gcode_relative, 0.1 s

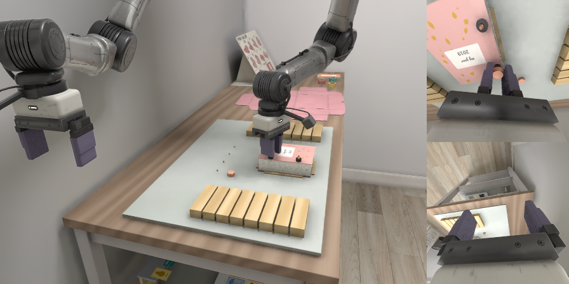R 580 -222 1005, 0 0 -100, 0 -100 0, 94. L 159 53 848, 1 0 -100, 90 -44 0, 20. Base. Camera 949 199 1224, -85 -34 -40, -34 94 -6

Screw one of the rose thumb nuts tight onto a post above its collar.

T2 G91 G1 X-0.2 Y0.1 Z-1.7 A0.0 B0.0 C0.0 S0.3
